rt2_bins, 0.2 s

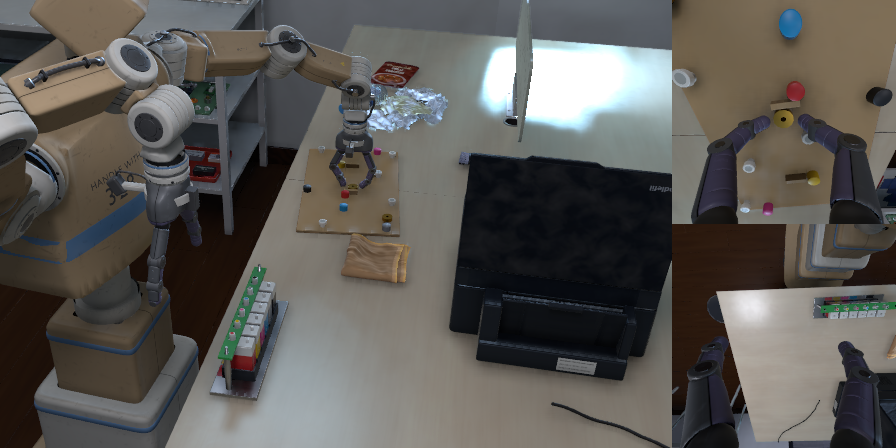R 281 -246 385, 0 0 -100, 0 100 0, 126, tips 0 -74 146, 0 74 147. L 342 650 32, 0 0 -100, -99 -10 0, 32, tips 0 25 146, 0 -24 147. Base. Camera 728 -1136 1094, -19 82 -55, 97 25 2

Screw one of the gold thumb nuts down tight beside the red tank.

0 128 128 128 128 128 128 0 128 128 128 128 128 128 128 128 123 128 128 128 191 128 128 128 128 128 128 128 128 128
